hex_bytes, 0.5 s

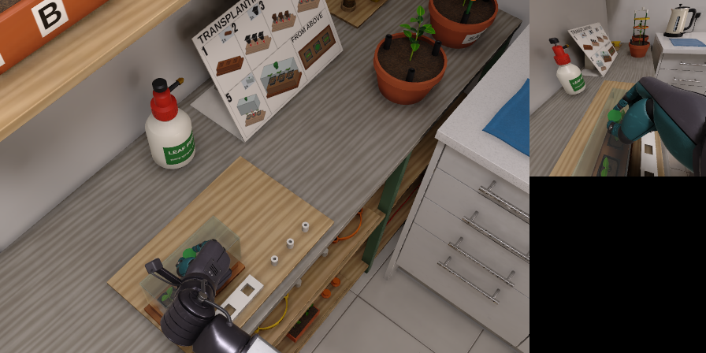R -138 1064 519, -46 77 45, 71 0 71, 4, tips 15 29 121, 16 63 122, 7 32 71, -8 28 65, -17 31 57. Base. Camera 1240, 0 84 55, 100 0 0

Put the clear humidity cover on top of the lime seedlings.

7CC7E4841800800800FFF800800800800800800800800800800800800800800800800800800
